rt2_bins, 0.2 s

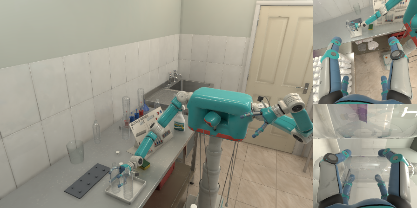R 703 -449 100, 99 -11 0, -8 -71 70, 81, tips 0 -49 123, 48 0 123, 0 46 123, -46 0 123. L 456 227 533, 7 -74 -67, -86 -39 34, 126, tips 0 73 123, 73 0 123, 0 -73 123, -73 0 123. Base. Camera 1529 240 1041, -82 -41 -39, -45 89 1

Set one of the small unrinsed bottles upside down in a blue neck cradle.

0 128 127 140 128 128 128 123 128 128 128 128 128 128 128 128 128 128 128 128 128 128 128 128 128 128 0 128 128 128 128 128 128 128 128 128 128 128 128 128 128 128
